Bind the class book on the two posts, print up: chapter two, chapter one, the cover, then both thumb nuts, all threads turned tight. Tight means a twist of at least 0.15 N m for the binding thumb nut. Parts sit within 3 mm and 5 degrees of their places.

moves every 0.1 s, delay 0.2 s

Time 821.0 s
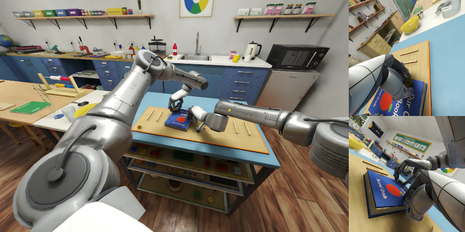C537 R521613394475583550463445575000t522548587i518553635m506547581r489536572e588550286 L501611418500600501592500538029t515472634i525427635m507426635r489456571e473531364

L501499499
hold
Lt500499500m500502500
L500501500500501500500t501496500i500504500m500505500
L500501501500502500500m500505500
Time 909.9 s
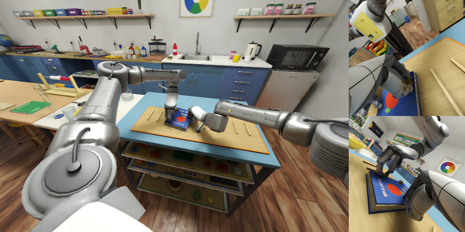C537 R521614394475583550463445575000t522548587i518556636m506547581r489536572e588550286 L491611396500600499512501599015t516465634i525434635m506434635r489453560e439539364

L501499498500533501500t500470487
Lt500470487i498516494
L500499498500504500500t500470487
L500499498500502500500t500470487
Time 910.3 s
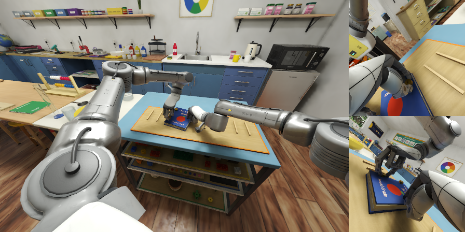C537 R521613394475583550463444575000t522548587i518556636m506547581r489536572e588550286 L491611397500600500550500587015t516465634i525434635m506434635r489453560e443539364

Lt500470487
L500499498500503500500t500470487
L500499498500514500500t499470487
L500499498500524500500t499470487e508499502
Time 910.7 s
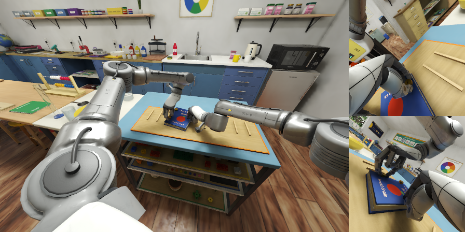C537 R521613394475583550463445575000t522548587i518556636m506547581r489536572e588550286 L491611397500600499551500586015t516465634i525434635m506434635r489453560e443539364

L500499498500519501500t499470487
Lt499470487
L500499498500503500500t499470487
Lt499470487
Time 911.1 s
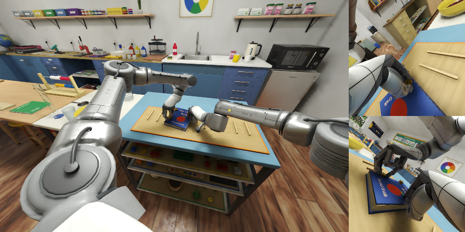C537 R521613394475583550463445575000t522548587i518556636m506547581r489536572e588550286 L491611397500600499569501573015t516465634i525434635m506434635r489453560e444538365

Lt499470487
Lt498477491i499513496m500510496
L500499499500500500500t499492498i500504499m500504499
L500499499500499500500t500501500i500499500m500499500
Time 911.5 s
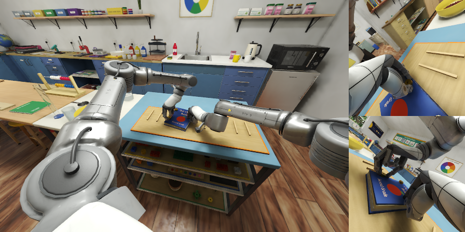C537 R521613394475583550463445575000t522548587i518556636m506547581r489536572e588550286 L491611396500600499569500572015t516465634i525434635m506434635r489453560e444538365

L499499498500499500500
R500507499 L499498499500498500500i499499500m500499500
R500501499 L500494499t500500499m500499500
R501493498 L500487499t500501500i500497500m500497500
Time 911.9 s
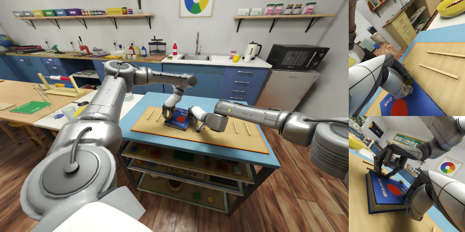C537 R521613394475583550463445575000t522548587i518556636m506547581r489536572e588550286 L491611396500600499568500574019t516468634i525432635m506433635r489453560e444538365

R502480496 L498475499501499500500t499506500i500494500m501492500r500501503
R505466491 L496467498501497500500t498509500i501490500m501490500r500503506e499483497
R511460478 L488467498500491500500t498511500i501489500m501489500r500503507e496478495
R518462467 L481472499500486500500t498511500i501488500m500489500r500502507e489483494
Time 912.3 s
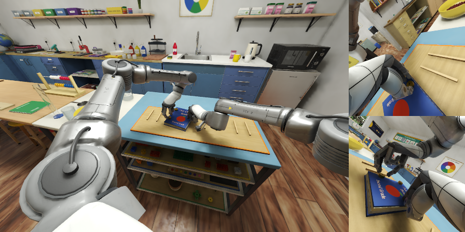C537 R522608393475584549463445575000t522548587i519550634m506547581r489536572e589542284 L490604396500600500566500575028t515471634i525428635m506426635r489454562e442533362

R521467464 L477478500500483500500t498510500i500489500m500490500e484492495
R519471466 L476481501500482501500t499507500i500494500r500500503e483495494
R513479474 L475481501500481500500e483494494
R508486483 L476481500500482500500e483494493
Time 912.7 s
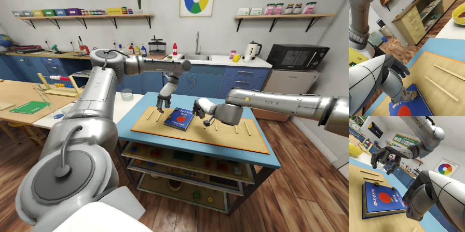C537 R529593381476583550463445575000t522548587i519550634m506547581r489536572e604532274 L482593397500600500549500587055t513484634i525413635m507413635r489457570e434528360

R504494491 L478483500500484500500e486495494
L481486500500486500500
L487489500500489500500
L492493499499493501500
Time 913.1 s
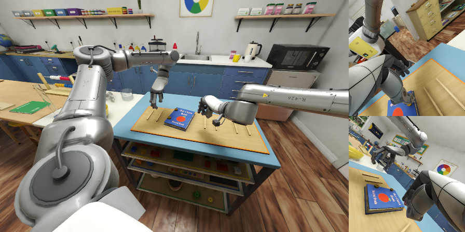C537 R532588376476584549463445575000t522548587i519550634m506547581r489536572e607528271 L472586397500600500526500597059t513486634i525412635m507411635r489457571e427525356

L496496498
hold
hold
hold
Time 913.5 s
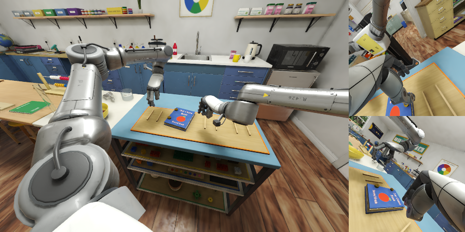C537 R532588376476584549463445575000t522548587i519550634m506547581r489536572e607528271 L469584397500600499517501599059t513486634i525412635m507411635r489457571e425524356

hold
hold
hold
hold
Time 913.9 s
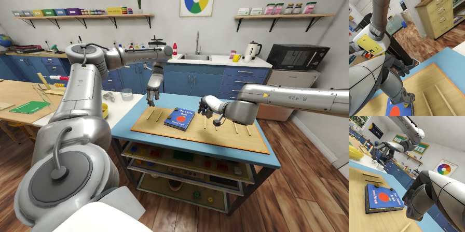C537 R532588376476584549463445575000t522548587i519550634m506547581r489536572e607528271 L469584397500600499517501598059t513486634i525412635m507411635r489457571e425524356

hold
hold
hold
hold
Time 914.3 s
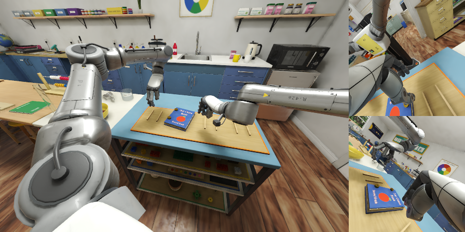C537 R532588376476584549463445575000t522548587i519550634m506547581r489536572e607528271 L469584397500600499517501598059t513486634i525412635m507411635r489457571e425524356

done
